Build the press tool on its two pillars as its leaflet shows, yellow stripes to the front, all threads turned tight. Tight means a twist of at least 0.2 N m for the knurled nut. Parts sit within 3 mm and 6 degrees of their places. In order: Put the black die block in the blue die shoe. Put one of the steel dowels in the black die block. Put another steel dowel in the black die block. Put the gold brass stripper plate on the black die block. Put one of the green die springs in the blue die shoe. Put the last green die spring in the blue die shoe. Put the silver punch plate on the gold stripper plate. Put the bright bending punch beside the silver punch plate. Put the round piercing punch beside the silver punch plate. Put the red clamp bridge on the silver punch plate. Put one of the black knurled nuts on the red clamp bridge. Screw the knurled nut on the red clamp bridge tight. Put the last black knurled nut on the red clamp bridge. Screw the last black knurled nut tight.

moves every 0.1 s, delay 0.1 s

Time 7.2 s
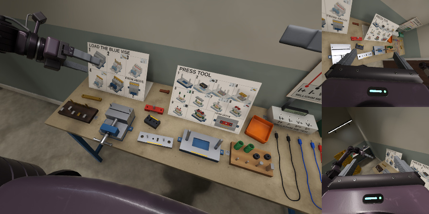C552 R551524309423507564562537570110e621583229 L448576356573564525568439459110e376547264

L528543518476487504500
L529545515476486506500
L529549511477485508500
L529550508479485510500
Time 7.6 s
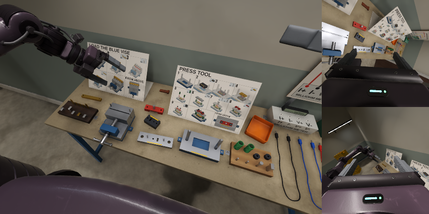C552 R551524309423507564562537570110e621583229 L461596364564576512577436498110e382545285

L527550505480485511500e528499545
L525550503482484513500e531498544
L522547502486484515500e534500540
L520547499488485516500e538503537
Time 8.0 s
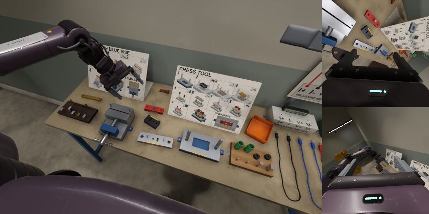C552 R551524309423507564562537570110e621583229 L473619367546589500583456534110e394545304

L517544498491485516500e538504534
L515540497493485516500e540505528
L513537497496485515500e539504525
L511533498499487515500e540503522
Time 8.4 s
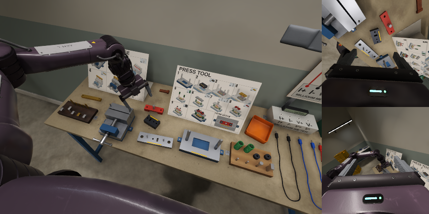C552 R551524308423507564561537570110e621583229 L480639366524597496580483558110e411546318

L509529499500488514500e540505519
L509525499502489513500e538507515
L508521500504490512500e534505510
L507517501505491510500e532505509
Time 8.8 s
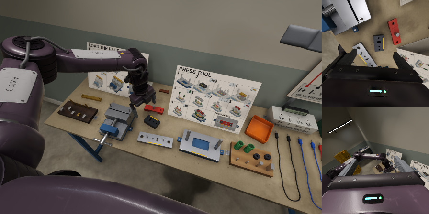C552 R551524308423507564561537570110e621583229 L484652366503600499570498571110e427548326

L506514501505493508500e529505507
L505511501504494507500e527504505
L505509501504495506500e524504503
L504507501504496504500e520504503
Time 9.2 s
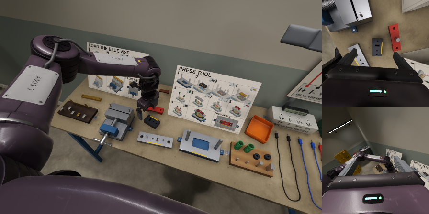C552 R551524308423507564561537570110e621583229 L487658367491599506562501579110e439550329

L503504501504497503500e516501502
L502502500503498502500
hold
L499500499
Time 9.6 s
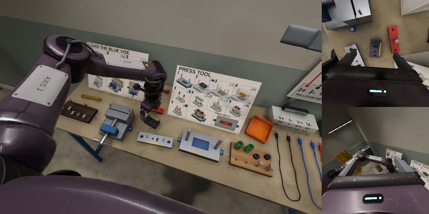C552 R551524308423507564561537570110e620583229 L488660368486598510558500581110e445550329

hold
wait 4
L498498498
hold
hold
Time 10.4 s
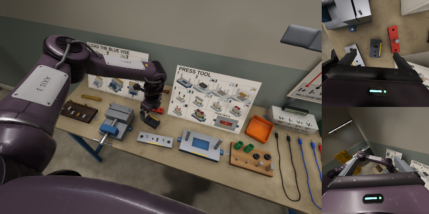C552 R551524308423507564561537570110e620583229 L488660368486599510558500581110e444550329

hold
L500507499500500500460
L501514499500500500460
L501517498500500500460
L501517498
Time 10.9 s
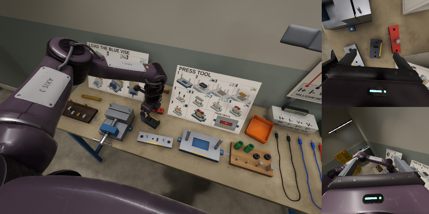C552 R551524308423507564561537570110e621583229 L489663368486599510558500581110e446552329

L501517499500500500463
L500518499
L501517498
L501517498
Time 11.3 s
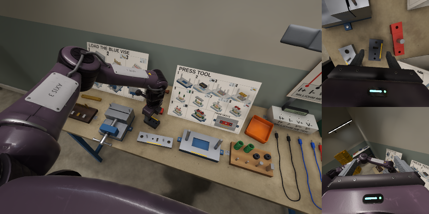C552 R551524308423507564561537570110e621583229 L489671368486599510558501581063e449558329

L500518499
L500518499
L499516499
L500513499e507515496
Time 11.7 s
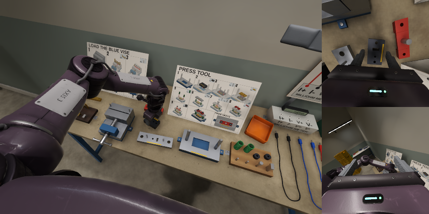C552 R551524308423507564561537570110e621583229 L490680367486599509558501581063e453563327

L499507499e505511497
Le504505499
L499499499
hold
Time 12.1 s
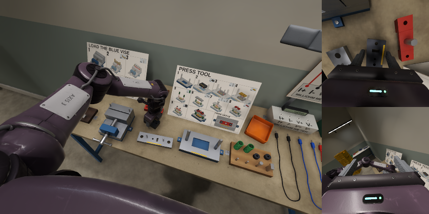C552 R551524308423507564561537570110e620583229 L490684367486599510558501581063e454567326

L499499499500500500460
L499499500500500500460
L499499499500500500460
hold
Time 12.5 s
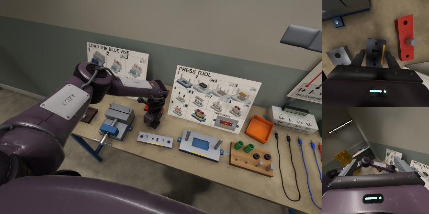C552 R551524308423507564561537570110e620583229 L490683368486599510558500581063e454567326

hold
L498499499501500500460
L498499499501500500490
L498499499500500500490
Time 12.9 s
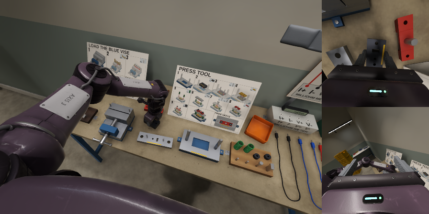C552 R551524308423507564561537570110e620583229 L490684367486598510558500581050e454567326

L499497499500500500490
L500488499500501500500
L502476498500504500500
L510464495501513500500
